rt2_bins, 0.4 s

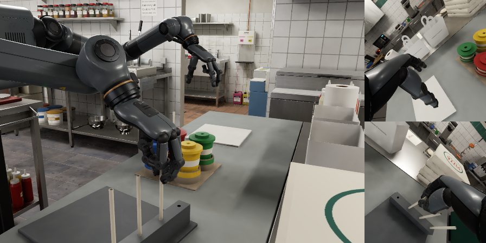R 708 -197 157, -1 -1 -100, 100 -8 -1, 6, tips 25 42 122, 25 60 123, 6 67 124, -13 40 67. L 610 407 241, -1 -1 -100, -98 17 1, 92, tips 17 8 123, 29 -101 125, 6 -101 125, -13 -40 66. Camera 923 -662 392, -33 91 -26, 94 34 1

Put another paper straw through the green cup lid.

0 128 134 165 128 128 130 255 128 129 128 128 128 128 128 128 128 128 128 128 128 128 128 128 128 128 10 128 128 128 128 128 128 128 128 128 128 128 128
